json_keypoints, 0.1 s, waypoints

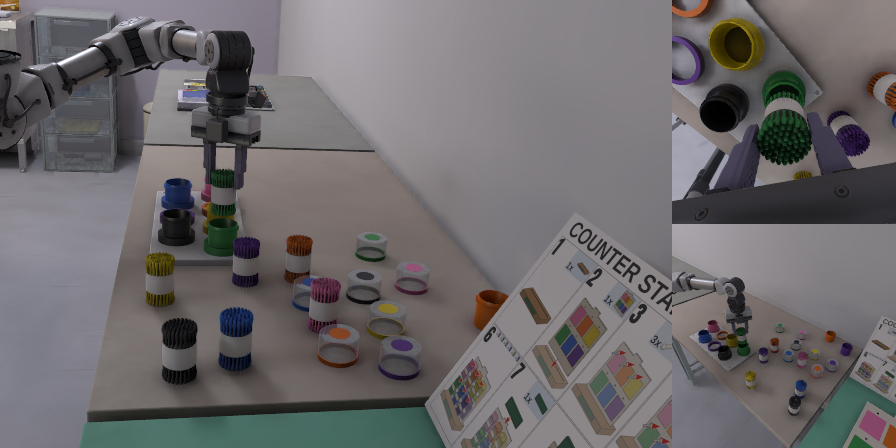R 624 -151 147, 0 0 -100, 77 -64 0, 44. Base. Camera 327 -1337 544, 37 86 -36, 93 -37 8
{"arm": {"points": [624.3, -150.5, 267.2, 599.4, -130.4, 147.2, 648.6, -171.7, 147.3]}, "base": [0.0, 0.0, 0.000]}

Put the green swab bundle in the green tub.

{"arm": {"points": [624.4, -150.7, 218.1, 600.2, -130.4, 98.1, 648.4, -171.4, 98.1]}, "base": [0.3, -0.1, 0.000]}
